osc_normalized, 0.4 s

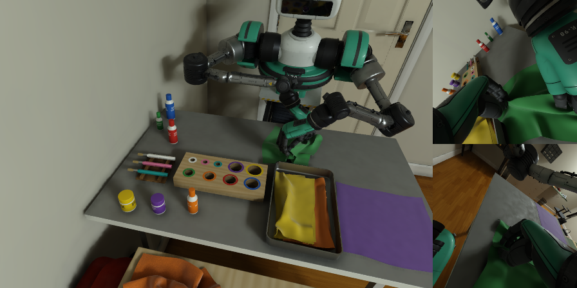R 329 81 15, 1 0 -100, 17 98 0, 8, tips 16 36 123, 21 60 125, 4 59 125, -12 55 122, -28 57 109. L 478 44 50, 0 0 -100, -2 100 0, 0, tips 12 -48 121, 20 -55 126, 4 -57 126, -13 -49 121, -28 -51 110. Base. Camera 1244 29 630, -75 -24 -61, -32 95 1

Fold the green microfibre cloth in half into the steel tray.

[0.001, 0.000, 0.027, 0.000, 0.000, 0.000, 0.75, 0.000, 0.000, 0.000, 0.000, -0.007, 0.000, 0.000, 0.000, 0.000, 0.000, -0.006, 0.000, 0.000, 0.000, 0.000, 0.000, 0.000, 0.000, 0.000, 0.000, 0.000, 1.00, 0.000, 0.000, 0.000, 0.000, 0.000, 0.000, 0.000, 0.000, 0.000, 0.000, 0.000, 0.000, 0.000, 0.000, 0.000, 0.000, 0.000, 0.000]
